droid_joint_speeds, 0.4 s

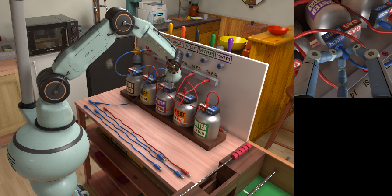R joints 13 41 86 55 42 -98, 656 -15 236, 41 45 -79, 56 56 61, 14, tips 0 -11 142, 17 6 145, -16 6 144. Torso joints 310. Base. Camera -305 -945 844, 57 67 -47, 78 -63 3

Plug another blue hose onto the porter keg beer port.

[-0.12, -0.01, -0.20, -0.70, 0.03, 0.72, 0.83, 0.000, -0.021, 0.010, 0.002, 0.010, 0.002, -0.005, 0.007, 0.005, 0.000, 0.000, 0.000, 0.000]
